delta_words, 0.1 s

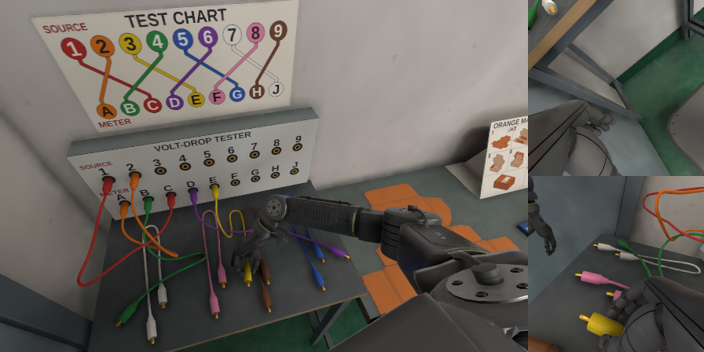R -45 681 280, 4 88 -47, -100 0 -9, 16, tips 13 26 104, 20 54 105, 6 54 105, -8 34 50, -18 33 45. L -232 781 -111, 9 94 -34, 37 -34 -86, 81, tips 13 10 103, 18 -89 104, 3 -90 105, -11 -90 102, -24 -88 86. Base. Head -26 47. Camera 1574, 0 73 68, 100 0 0

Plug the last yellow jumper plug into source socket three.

R up 16 tipaway 0 close 15t500509498i499495499m500495499r500500499l500501498 L right 0t500500500
